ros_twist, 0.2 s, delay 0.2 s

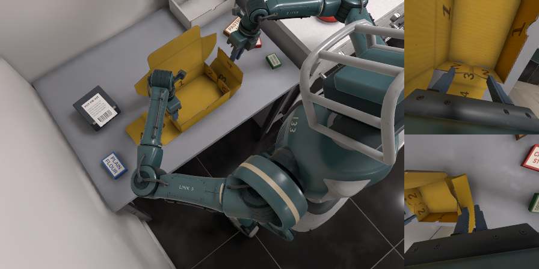R 467 -125 132, 2 28 -96, -7 -96 -28, 14. L 488 181 85, 1 0 -100, -100 7 -1, 73. Base. Camera 61 411 1121, 25 -23 -94, -67 -74 1

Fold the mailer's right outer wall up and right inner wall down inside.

right_twist: {linear: {x: 0.005, y: 0.089, z: 0.000}, angular: {x: 0.00, y: -0.01, z: -0.04}}
right_gripper: {position: 0.062}
left_twist: {linear: {x: 0.000, y: 0.000, z: 0.000}, angular: {x: 0.00, y: 0.00, z: 0.00}}
left_gripper: {position: 0.074}
cmd_vel: {linear: {x: 0.000, y: 0.000}, angular: {z: 0.00}}
